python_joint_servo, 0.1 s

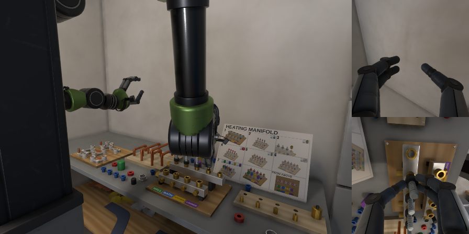R joints -20 9 86 -9 -61 -165, 548 -64 133, -8 -1 -100, -99 -13 8, 17, tips 0 -16 144, 12 18 146, -12 17 146. L joints 0 -50 142 1 -15 -2, 394 222 479, 88 0 47, 47 0 -88, 44, tips 0 31 145, 12 -30 147, -12 -30 147. Torso joints 840. Base. Camera -195 -395 481, 81 56 -17, 57 -82 0
right.servo_j([-0.349, 0.159, 1.504, -0.152, -1.059, -2.888])
right.gripper.move(0.017)
right.move_thumb(0.000, -0.016, 0.144)
right.move_index(0.012, 0.018, 0.146)
right.move_middle(-0.012, 0.017, 0.146)
left.servo_j([0.006, -0.866, 2.482, 0.026, -0.258, -0.027])
left.gripper.move(0.044)
left.move_thumb(0.000, 0.031, 0.145)
left.move_index(0.012, -0.030, 0.147)
left.move_middle(-0.012, -0.030, 0.147)
torso.move(0.840)
base.move(0.000, 0.000, 0.000)

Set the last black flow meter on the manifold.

right.servo_j([-0.349, 0.163, 1.465, -0.157, -1.029, -2.883])
right.gripper.move(0.002)
right.move_thumb(0.000, 0.012, 0.130)
right.move_index(0.012, -0.008, 0.134)
right.move_middle(-0.012, -0.007, 0.135)
left.move_thumb(0.000, 0.032, 0.145)
